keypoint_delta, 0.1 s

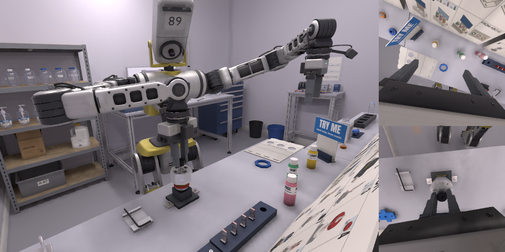R -37 263 542, 1 100 -1, 68 0 73, 23. L 415 114 686, 0 100 0, -66 0 -75, 110. Base. Camera 394, -1 28 96, 100 4 0

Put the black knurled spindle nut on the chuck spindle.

R500504501515500517484500483 L500500500 B500500500
